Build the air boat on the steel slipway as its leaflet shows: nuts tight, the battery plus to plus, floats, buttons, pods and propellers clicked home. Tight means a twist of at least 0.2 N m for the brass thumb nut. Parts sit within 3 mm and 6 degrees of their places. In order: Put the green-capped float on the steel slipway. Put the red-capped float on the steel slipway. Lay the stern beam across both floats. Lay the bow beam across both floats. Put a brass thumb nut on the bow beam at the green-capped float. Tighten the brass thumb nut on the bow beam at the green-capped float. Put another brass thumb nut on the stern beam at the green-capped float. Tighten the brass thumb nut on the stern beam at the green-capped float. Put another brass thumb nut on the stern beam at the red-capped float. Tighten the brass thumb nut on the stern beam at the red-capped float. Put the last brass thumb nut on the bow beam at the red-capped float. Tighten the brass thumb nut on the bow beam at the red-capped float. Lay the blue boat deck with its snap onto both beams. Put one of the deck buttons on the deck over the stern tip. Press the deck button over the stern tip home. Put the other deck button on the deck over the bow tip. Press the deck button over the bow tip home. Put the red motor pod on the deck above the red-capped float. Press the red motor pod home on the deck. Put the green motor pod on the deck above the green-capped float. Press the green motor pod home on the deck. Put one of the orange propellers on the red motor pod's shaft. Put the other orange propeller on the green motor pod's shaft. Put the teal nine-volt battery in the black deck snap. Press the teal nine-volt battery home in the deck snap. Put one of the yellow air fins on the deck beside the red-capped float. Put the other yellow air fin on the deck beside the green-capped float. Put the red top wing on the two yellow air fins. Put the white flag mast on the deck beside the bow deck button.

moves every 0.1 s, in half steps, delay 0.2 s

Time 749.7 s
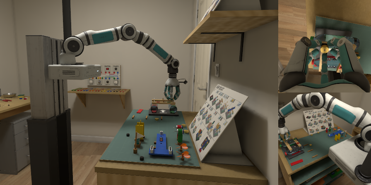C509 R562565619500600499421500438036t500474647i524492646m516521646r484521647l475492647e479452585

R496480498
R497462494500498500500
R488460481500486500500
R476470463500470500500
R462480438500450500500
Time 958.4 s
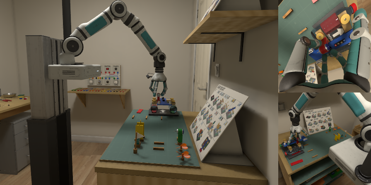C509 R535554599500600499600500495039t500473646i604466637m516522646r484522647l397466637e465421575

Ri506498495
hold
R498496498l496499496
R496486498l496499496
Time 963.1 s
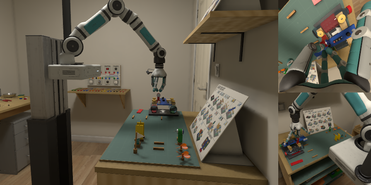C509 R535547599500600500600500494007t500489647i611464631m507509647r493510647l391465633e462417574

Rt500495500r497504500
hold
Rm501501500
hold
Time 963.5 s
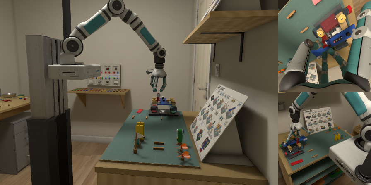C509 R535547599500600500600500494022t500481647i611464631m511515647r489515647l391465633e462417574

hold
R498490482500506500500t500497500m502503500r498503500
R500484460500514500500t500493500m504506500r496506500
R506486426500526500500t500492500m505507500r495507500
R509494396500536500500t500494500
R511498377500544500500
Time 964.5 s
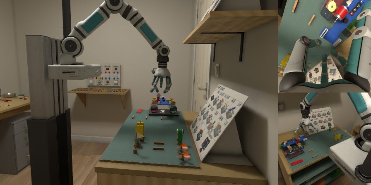C509 R537545570500600500591500459040t500472647i612464630m516523647r483523647l391465633e462414560

R512500367498546500500
R512502367498548500500
R510504366500548500500
R510504366500548498500
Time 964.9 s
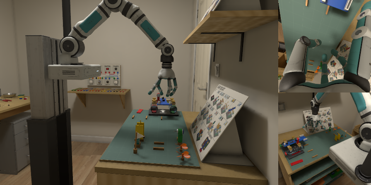C509 R540545540500600500571500429041t500472647i612464630m517523647r483523647l391465633e463416547

R510506366498548498500
R512508367498546500500
R512514367498546500500
R512522369498548500500
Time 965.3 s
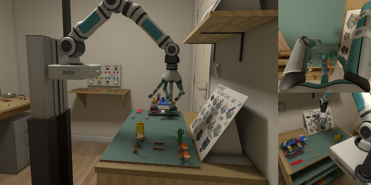C509 R543547511500600500540500408041t500472647i612464630m517523647r483523647l391465633e466421534

R510530374498546500500
R510544392500540500500
R507556414500532498500
R503556450498522498500
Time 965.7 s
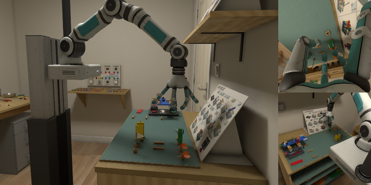C509 R545552482499600500506500400041t500472647i612464630m517523647r483523647l391465633e469432520

R500544480498512500500
R498522498498504500500
R498506502
hold
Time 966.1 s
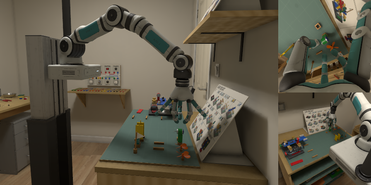C509 R547563469499600501487500401041t500472647i612464630m517523647r483523647l391465633e472445512

hold
hold
hold
R498498504
hold
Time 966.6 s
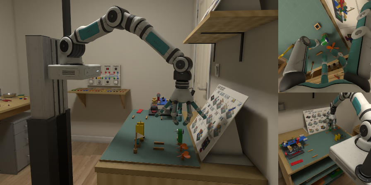C509 R547564470500600500487500401041t500472647i612464630m517523647r483523647l391465633e472446512

hold
hold
R498518500500502500500
R498538500
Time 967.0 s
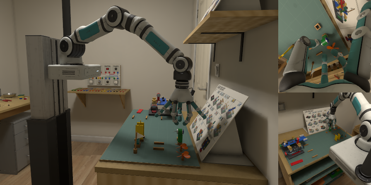C509 R546564470500600500487500401041t500472647i612464630m517523647r483523647l391465633e472445512

R498542500
R500532500
R498524502500500498500
R498520502
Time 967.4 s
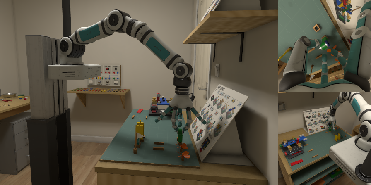C509 R547572470499600500486500401041t500472647i612464630m517523647r483523647l391465633e474450511

R498510500
hold
hold
hold
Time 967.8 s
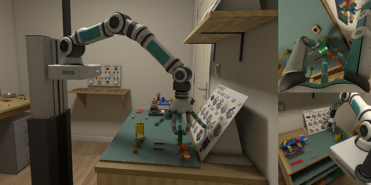C509 R547576470500600500486500401041t500472647i612464630m517523647r483523647l391465633e475453511

Rt500503500m498497500r502497500
Rt500505500m497496500r503496500
Rt500505500m497496500r503496500
Rt500505500m497496500r503496500
Rt500505500m497496500r503496500
Rt500505500m497496500r503496500
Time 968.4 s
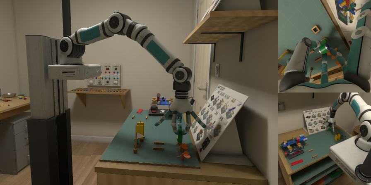C509 R547576470500600500486500401032t500477647i612464630m514519647r486519647l391465633e475453511

Rt500501500m497495500r501499500
Rt500507496i501500499m496494496r504494496l496499497
Rt500521487i498500501m489485489r512484489l499500499
Rt500533476i495501504m483477480r518476480l502501502
R498490500t500534473i494502505m482475478r519474478l506502505
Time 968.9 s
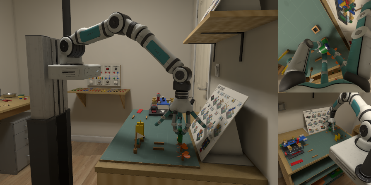C509 R547575470500600500486500401025t500479647i611464631m512516647r488517647l391465633e475453511

R498478502t500533474i495502504l506502505
R498460504500498500500t500530477i497501503m484476480r517475480l506502505
R497442506500494500500t500525484i497501502m488479485r514479485l506502505
R500424522500486500500t500524484l506502504
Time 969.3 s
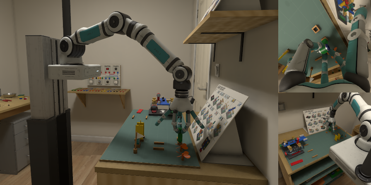C509 R547574470500600500486500401021t500482645i602467638m510516646r489516646l394466636e474451511

R501408550500476500500t500527481i498501501m487476483r515477482l503501502
R501410583500466500500t500523485i497501502m489480486r512480486l502501501
R502428609500460500500t500525484i497501502m489479485r513479485l503501502
R505450625500456502500t500528481i497501502m487477483r515477483
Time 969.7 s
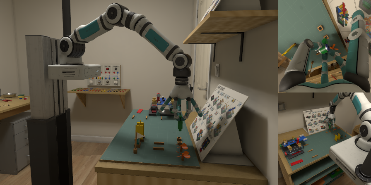C509 R547558475500600500497500400022t500482645i599468641m510516646r489516646l401468641e471439516

R504466629500454502500t500527481l504501502
R504476631502454500500t500528480i499500500l502500501
R504480633502454500500t500531477m485474480r516475480
R504486633502454500500t500530478i499500500m486475480l502500501
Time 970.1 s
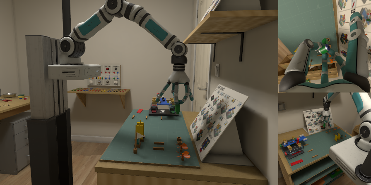C509 R548546501500600499529499404022t500482645i596469643m510516646r489516646l404469642e469426529

R504490633502452500500t500527481i497501501m488477483r514477483
R502492633500452500500t500523485i496501502m490480486r512480486
R504494633500454500500t500525483i496501502m489479485r512479485
R504496633502454500500t500524485i496501502m490480487r511480487l501501500
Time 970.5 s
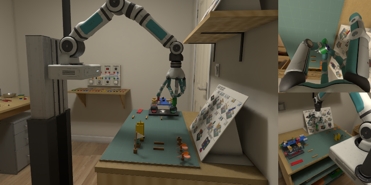C509 R550544530500600500561500421021t500482645i594469643m510516646r489516646l406469643e468421543

R504500631502454500500t500525483m489478485r512479485
R502502631502454500500t500525484m490479486l501501500
R502502631502452500500t500524485m491480487r512480487l503501501
R504506629502454500500
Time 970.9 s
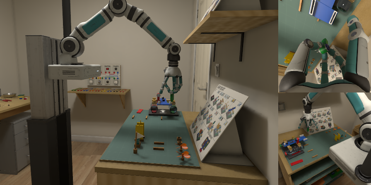C509 R552543560500600500585500447022t500481646i589471645m510516646r489516646l408470644e469421556

R503512621502458500500
R502520597502466500500r511480486
R502528561500476500500t500526483m490479485r512479485
R499524528500488500500t500529480m488476483r514476483
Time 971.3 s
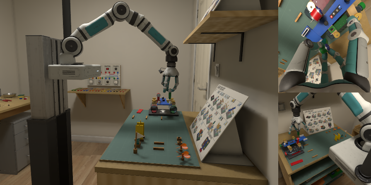C509 R553545589499600500598501479022t500481646i589471645m510515646r489516646l411471645e470426569

R497512508502496498500t500524484m491480486r511480486
Rm491480487
hold
hold
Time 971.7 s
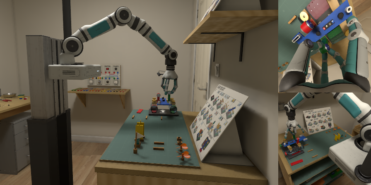C509 R554550598499600500600501491022t500481646i589471645m510515646r489515646l411471645e472430574

hold
hold
R496496496
R497496494
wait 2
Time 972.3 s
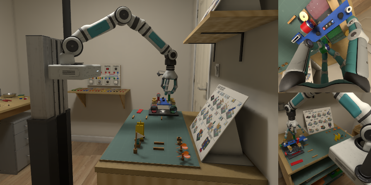C509 R554550597500600500600500491022t500481646i589471645m510515646r489515646l411471645e472430574

hold
R498498500498498502500
R498500500498494502500m492479487r510479486
R498502500498492502500
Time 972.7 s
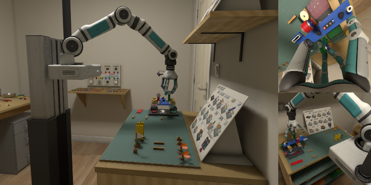C509 R554550597500600500600500491022t500481646i589471645m510515646r489515646l411471645e472430573

R498502498498494502500
R498504498498496500500
R498504498
R498504498
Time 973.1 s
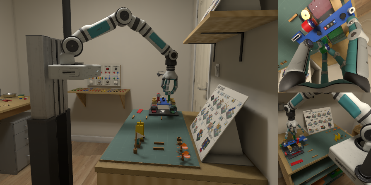C509 R554551597498600498600502495022t500481646i589471645m511515646r489515646l411471645e473431574

R498506498
R496508498
R496510498
R498506498
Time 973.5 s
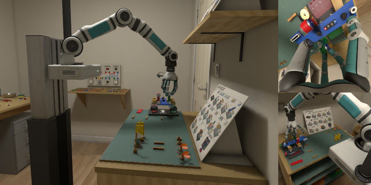C509 R554553597498600498600501496022t500481646i589471645m511515646r489515646l411471645e474432574

hold
hold
hold
Rt500513493m496489494r505489494
Rt500500499m500499500r500499500
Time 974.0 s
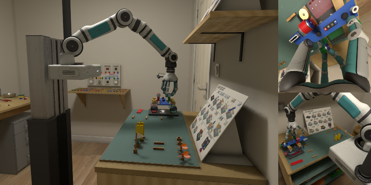C509 R554554597499600498600501496022t500481646i589471645m511515646r489515646l411471645e474433575

Rt500499500m500501500r500501500
Rm500501500r500501500
Rt500501499m501501499r499501499
Rt500500499
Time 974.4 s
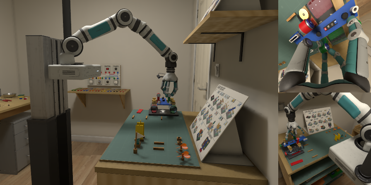C509 R554554597499600498600501496025t500478646i589471645m511516646r488516647l411471645e474433575

Rt500496500i502500499m503504500r497504500l498499499
Rt500494500i512496493m504505500r496505500l489496494
Ri513496492m503504501l484495491
Rt500498501i513496492l485495490
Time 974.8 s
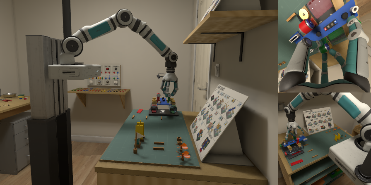C509 R554554597499600498600501496031t500476646i590471645m513518646r487519646l410471644e474433575

Ri512496491r499501501l488496491
Rt500501500i510497493l491497493
Ri508497493l494498495
Rl497499497
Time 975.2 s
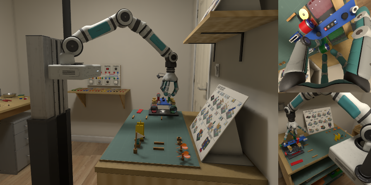C509 R554554597499600498600501496038t500473647i606466635m515521646r484522646l392465633e474433575

Ri502500498
R496492498i504499496l497499497
R494482497502500498500i504499496l497499498
R494474497
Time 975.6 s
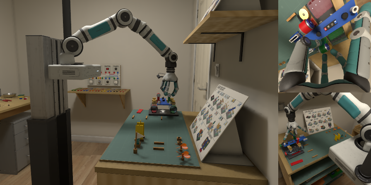C509 R554554597499600498600501496038t500473646i609465633m515521646r484522647l390464632e474433575

R496472498502500498500i504499496
R496480500i504499496
R496490500502500500500
hold
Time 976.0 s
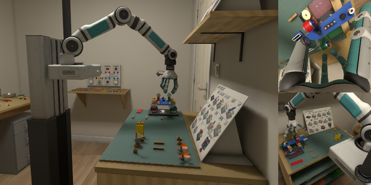C509 R553550597500600499600500496038t500473646i610464632m515521646r484522647l388464630e472430574

R498498498
hold
Rt500503500i503499497m498497500r502497500
Rt500506500m496495500r505494500
Rt500509500m494492500r506491500
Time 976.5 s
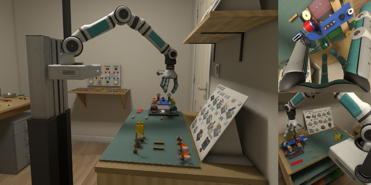C509 R553549597499600500600501496038t500473646i610465632m515521646r484522647l388463629e472429574

Rt500511500m493491500r507490499
Rt500509500m495493500r504494499
Rt500509495i502499498m495493495r506492495l502501502
Rt500501500i503499497m499498500r501499500l499500500
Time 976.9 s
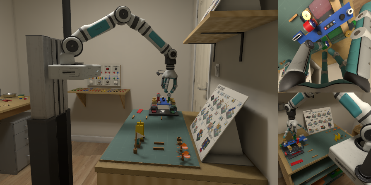C509 R553549597499600500600501496016t500484647i610464632m509513647r490513647l388463629e472429574

R498496498500502500500t500501501m499498501r502498501
Rt500508496i501499499m495494496r505494496l501500501
Rt500499501i503499497m499500500r500500501l500499500
Rt500499500m498499499r501499499l500499500
